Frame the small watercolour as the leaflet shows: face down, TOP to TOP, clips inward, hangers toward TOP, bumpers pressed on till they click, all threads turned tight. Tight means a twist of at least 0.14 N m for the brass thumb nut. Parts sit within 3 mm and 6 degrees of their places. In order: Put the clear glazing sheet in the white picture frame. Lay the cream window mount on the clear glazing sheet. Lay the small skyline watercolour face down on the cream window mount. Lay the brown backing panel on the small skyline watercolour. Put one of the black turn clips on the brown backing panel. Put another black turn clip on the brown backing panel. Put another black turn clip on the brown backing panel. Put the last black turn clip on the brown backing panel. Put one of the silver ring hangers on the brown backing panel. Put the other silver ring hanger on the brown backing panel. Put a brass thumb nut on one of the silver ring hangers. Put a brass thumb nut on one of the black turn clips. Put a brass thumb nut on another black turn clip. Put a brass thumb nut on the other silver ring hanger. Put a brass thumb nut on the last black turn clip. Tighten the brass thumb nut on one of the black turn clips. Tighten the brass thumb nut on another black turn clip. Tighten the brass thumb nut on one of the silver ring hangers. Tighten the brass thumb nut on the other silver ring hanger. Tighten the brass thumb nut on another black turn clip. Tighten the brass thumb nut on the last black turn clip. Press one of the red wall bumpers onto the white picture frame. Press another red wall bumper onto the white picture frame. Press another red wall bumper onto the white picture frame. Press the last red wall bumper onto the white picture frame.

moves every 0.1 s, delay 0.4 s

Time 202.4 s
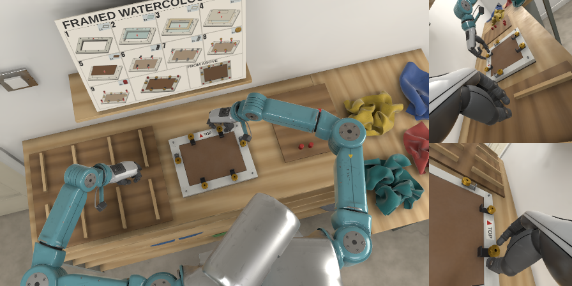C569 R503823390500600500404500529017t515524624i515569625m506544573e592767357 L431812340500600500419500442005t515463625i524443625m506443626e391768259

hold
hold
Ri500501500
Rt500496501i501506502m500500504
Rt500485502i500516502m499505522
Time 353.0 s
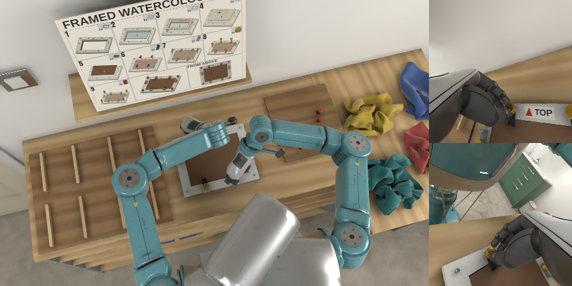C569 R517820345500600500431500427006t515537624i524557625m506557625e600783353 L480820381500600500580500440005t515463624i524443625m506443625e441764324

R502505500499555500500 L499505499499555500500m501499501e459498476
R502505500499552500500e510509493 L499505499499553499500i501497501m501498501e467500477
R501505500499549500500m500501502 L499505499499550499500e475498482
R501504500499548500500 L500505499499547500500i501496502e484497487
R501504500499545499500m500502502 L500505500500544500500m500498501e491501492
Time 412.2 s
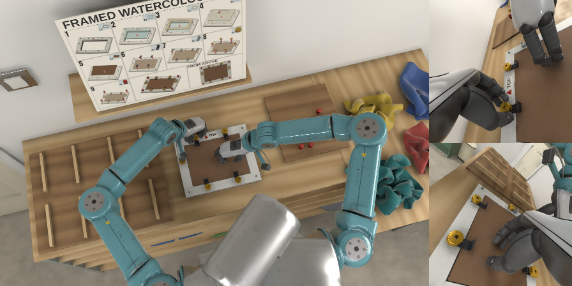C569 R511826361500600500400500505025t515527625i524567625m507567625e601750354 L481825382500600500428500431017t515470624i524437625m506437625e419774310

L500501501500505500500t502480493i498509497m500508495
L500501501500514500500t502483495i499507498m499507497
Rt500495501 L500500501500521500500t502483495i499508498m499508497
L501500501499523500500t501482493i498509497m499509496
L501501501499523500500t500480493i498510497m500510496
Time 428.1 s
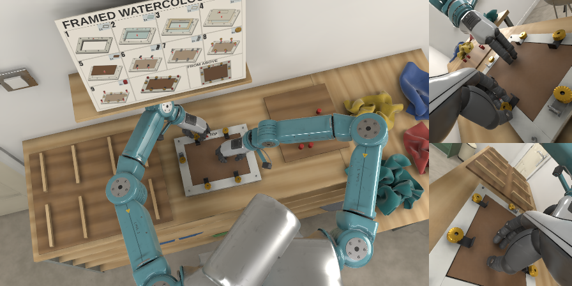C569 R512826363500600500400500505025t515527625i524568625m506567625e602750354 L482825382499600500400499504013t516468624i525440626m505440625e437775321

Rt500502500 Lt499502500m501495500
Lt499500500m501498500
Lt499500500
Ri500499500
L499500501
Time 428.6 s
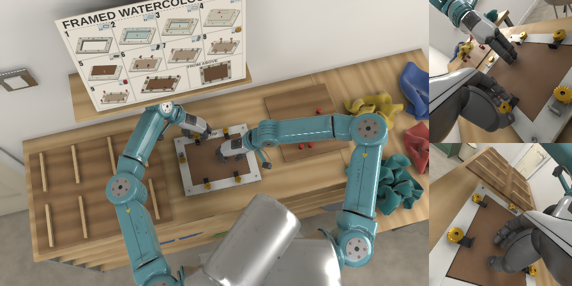C569 R512826363500600500400500505025t515527625i524567625m506567625e602750354 L482825382499600500400499505025t517473624i525433626m505434625e437775321

L499497501
R502508500 L500493501
R502497500t501502499i500499500 L500490501
R503484501t500504499i500496500m500497500 L499488499500499500500
R508476505t500505499i499497500m500498500 L495489489500497500500
R518479510500502501500t501513497i499494498m500494498 L490492475500495500500
R534489520500505501500t500499501i500499500m500498500e533499488 L485495462500493500500e452500469
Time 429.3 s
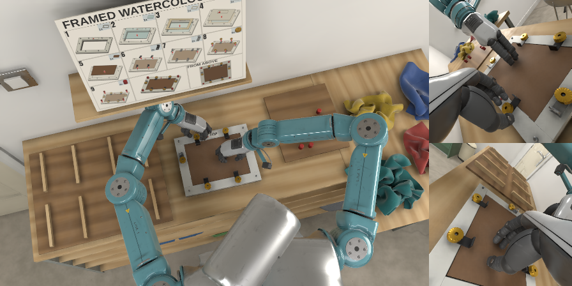C569 R512826362501600500400501505025t515528625i524567625m506567625e602750354 L482823383500600500400500504025t516473624i524433626m506433625e436775321

R549497529500508500500t500501500i500497500m500498500 L481494452500491500500
R557500533500509500500t500506498i500495499m500495499 L478492444500489500500
R560500534500510500500t500497501i500501501m500501501 L476492441499488499500
R561501535500510499500i500503501m500502501e535508478 L470492444499487499500
R561501535500510499500 L464493450499486499500
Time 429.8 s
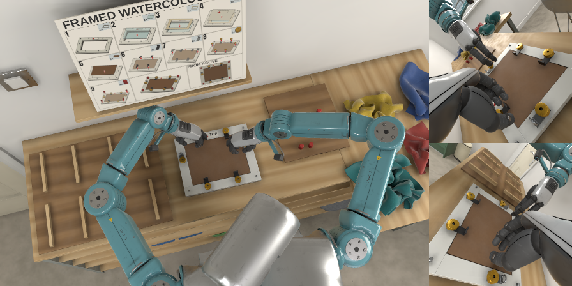C569 R523818369500600500400500509013t516535623i523562625m506563625e611748351 L477818371499600501400499496025t516473624i524433626m506433625e423774313

R560500535500509499500 L452494466499483499500e472489440
R560500535500509499500 L444495482499482499500
R560501536500510500500t500499500 L444496496499483500500
R559501535500510500500 L450498503499485500500
R555501533500509499500e504502496 L462500505499489500500
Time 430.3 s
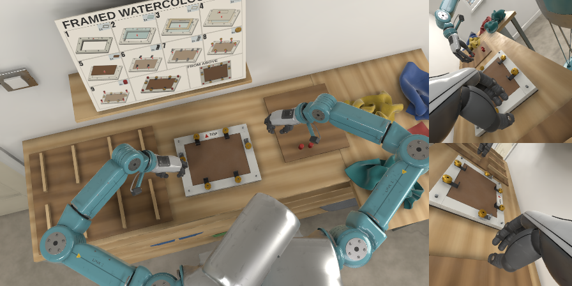C569 R555817387499600500404499527016t515531624i523563626m506563625e632754339 L461814343499600501404500472025t516473624i524433626m506433625e398772284

R548502528500508499500 L474500503500493500500
R532507519500505499500 L486500502500496500500
R516513510500503499500
R505510504
hold
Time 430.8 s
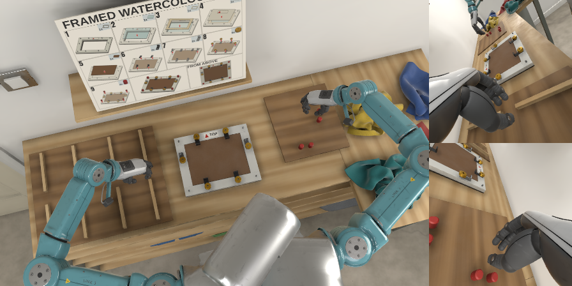C569 R586818404499600500410500543017t515531624i523563626m506563625e639758333 L436812342500600500415500448025t516473624i524433626m506433625e392768265

hold
hold
R488500498500495500500t500498500i500502500m500502500 L509501502
R474500494500489500500 L518502505500501501500
R459500491500483500500t500498500m500502500 L526504507
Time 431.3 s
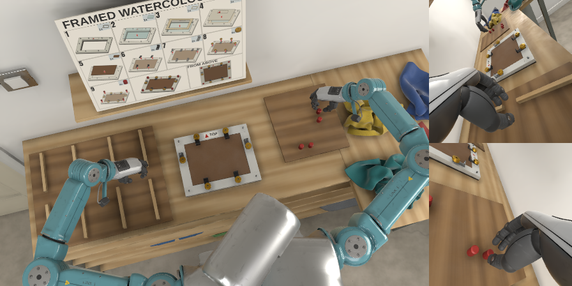C569 R592821408500600500411500546017t515531624i523563626m506563625e638760334 L434812342500600500416500446025t516473624i524433626m506433625e392768264

R449499488500479500500e479498519 L532505509500502500500
R441499486500476500500e473497523 L539506510e507502525
R439499485500474500500e467499524 L544506512500502500500
R438499485500474501500e462501525 L546506512500502500500
R438499485500474501500e457503525 L546507512501502500500
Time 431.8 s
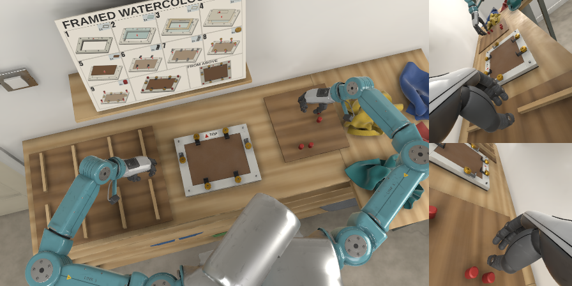C569 R580821405500600500404500529021t515529624i523565626m506565625e635760337 L442813344499600500415499447025t516473624i524433626m506433625e393769268

R438499486500474500500e452504523 L546507512501502500500
R438499485500474500500e447503520 L546507512500502500500
R438499485500475500500e441504517 L544506512500502500500
R439498485500475500500e436505512 L541506511500502499500
R444499486500477500500e436507507 L535508509501502499500
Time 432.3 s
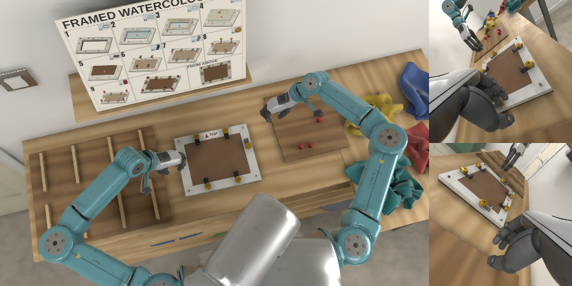C569 R547820398500600500402500482022t515528624i523565626m506565625e617760350 L466817350499600500413499450025t516473624i524433626m506433625e398771283

R451500489500480500500e439507501 L526510506
R464503492500486501500e453507498 L514512503
R478505495500491500500 L505512502500500500500
R490507498501496500500 L501512500
R497509499 L500512500
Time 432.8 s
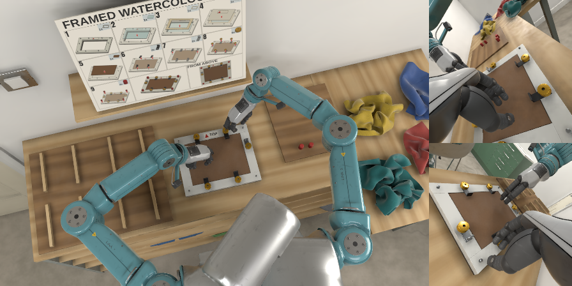C569 R516820390500600500419500441022t515528624i523565626m506565625e585762358 L487821356499600500412499453025t516473624i524433626m506433625e409773300

R500510500 L499511500
R501508501500500500500 L499510500
R500505501 L498511500
hold
Lt499499501i499498500
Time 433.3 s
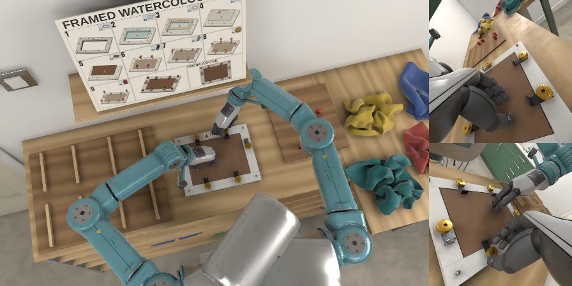C569 R508823388500600500426500432022t515528624i523565626m506565625e570765357 L489826357500600500412500453025t516473624i524434625m506433625e411777302

hold
hold
hold
R500501502
hold
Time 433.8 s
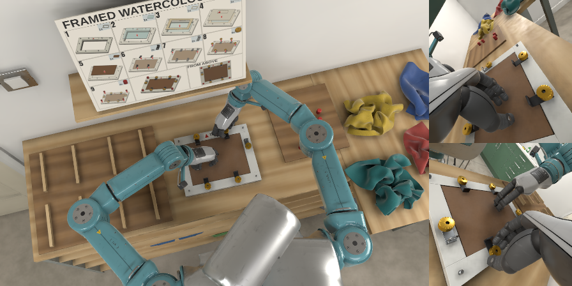C569 R508825388500600500427500432022t515528624i523565626m506565625e570767357 L489826357500600500411500453025t516473624i524434625m506433625e412777302

R499501502
L499511499t498501500
Li501499500
hold
Rt500506500i500494500m500495500
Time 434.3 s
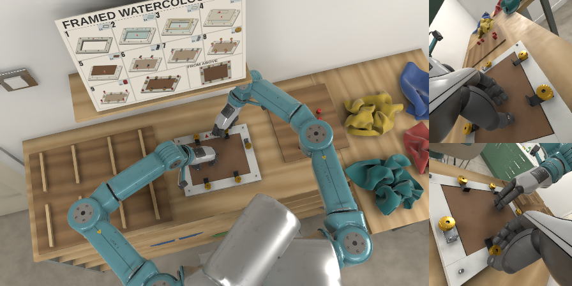C569 R508825389500600500426500432022t515528624i523565626m506565625e570767357 L489826357499600500412499453024t516473625i523433625m506433625e412777303

R500501500 Li500499501
Rt500506500i500493500m500495500 Li500499501
R501500500500501500500t500500499i500499499
Rt501510497i499494498m500496498 Lt498500500
R500501501500501500500t503520493i498490496m500492496
R500501501500507500500t504526490i498487495m499488494
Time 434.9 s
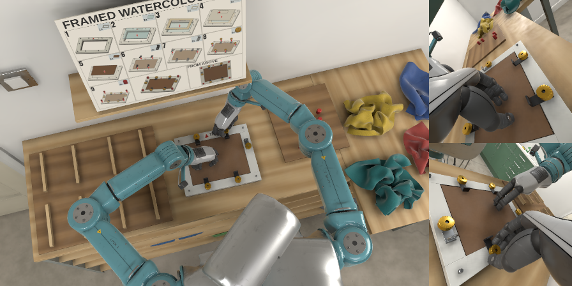C569 R508825389500600500427500432016t515531625i524562626m506562626e569767357 L489826357499600500412499453025t516473624i524433625m506433625e412777303

R500500501500517500500t503519494i498491497m499492496
R500500501499524500500t503517494 Li501498501
R499500501499527500500t504518494i498491497m500491496e531488501
R499500501500528501500t506521493i498490497m500490496
R499500502500528501500t508523492i498489496m500488495 Lt497500501i501497501
